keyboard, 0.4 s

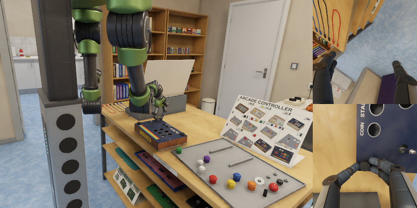R 40 491 1278, -1 100 -2, -76 -2 -64, 22, tips 0 -20 145, 12 18 146, -12 19 146. L -484 425 1406, -17 83 53, -50 39 -78, 126, tips 0 75 145, 12 -74 147, -12 -74 147. Base. Camera 1366, 1 29 96, 100 -4 0

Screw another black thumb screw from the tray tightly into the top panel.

R> r1 w1 q3 x22 thumb 0 17 -7 index 0 -13 -4 middle 0 -13 -4
